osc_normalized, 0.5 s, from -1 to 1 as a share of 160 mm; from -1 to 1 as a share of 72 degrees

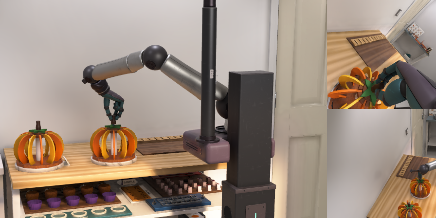R 506 361 201, 1 -3 -100, 34 -94 3, 9, tips 15 33 124, 24 57 125, 6 57 125, -10 42 56, -22 41 51. Base. Camera -1805 968 637, 93 -34 -17, -34 -94 0

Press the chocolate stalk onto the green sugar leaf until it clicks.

[-0.002, -0.001, -0.071, 0.000, 0.000, 0.000, 1.00, 0.003, 0.096, -0.042, -0.010, -0.056, -0.025, -0.004, -0.052, -0.030, 0.003, 0.009, -0.003, 0.000, 0.000, 0.000, 0.000, 0.000, 0.000]
